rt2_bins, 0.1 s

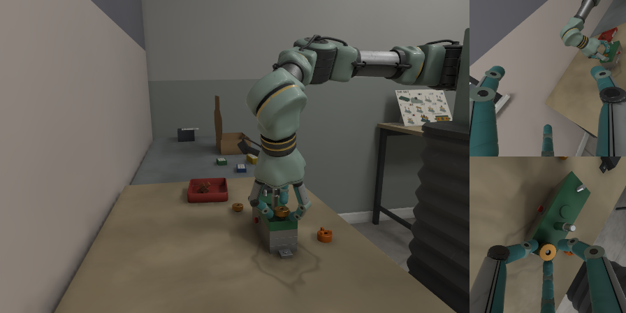R 525 -86 92, -18 -36 -92, -98 -1 20, 37, tips 0 -26 146, 23 13 146, -23 14 147. L 417 310 325, 79 -61 -11, -61 -76 -21, 142, tips 0 82 147, 71 -41 147, -71 -41 147. Base. Camera 725 466 337, -18 -96 -23, -98 19 -2

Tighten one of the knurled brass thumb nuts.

0 128 128 128 129 128 172 187 128 128 128 128 128 128 128 128 128 128 128 128 128 128 128 0 128 128 128 128 128 128 128 128 128 128 128 128
